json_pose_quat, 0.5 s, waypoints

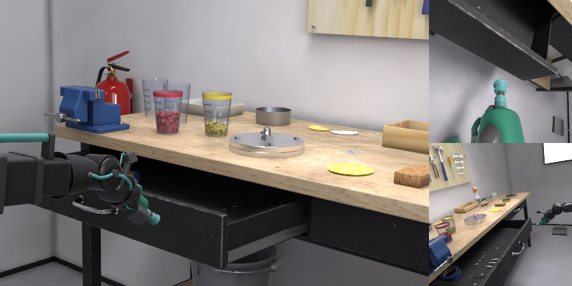R 596 -484 92, 54 -53 -65, -17 -83 54, 40. Camera -831 -508 547, 98 -7 -20, -6 -100 2
{"arm": {"position": [0.596, -0.484, 0.092], "rotation": [0.294, 0.909, 0.000, 0.294], "gripper": 0.040}}

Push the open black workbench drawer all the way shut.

{"arm": {"position": [0.692, -0.429, 0.063], "rotation": [0.383, 0.840, 0.004, 0.384]}}
